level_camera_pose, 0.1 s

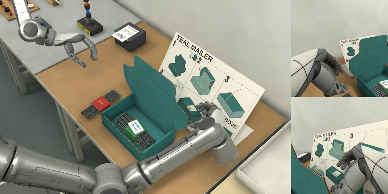R 174 898 735, -51 63 59, 62 -20 76, 51, tips 13 17 134, 24 84 135, 7 84 136, -11 84 131. L -223 829 949, 50 81 -31, -79 29 -54, 29, tips 15 -28 134, 25 -73 135, 7 -74 135, -11 -74 132. Base. Camera 1047, 0 74 67, 100 0 0
R543725434449563559562480576051t500500500i500500500m500500500r500500500 L444707487550581469421529446029t500500500i500500500m500500500r500500500 B500500500

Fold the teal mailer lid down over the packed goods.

L453705485555580475421538452029i499500500
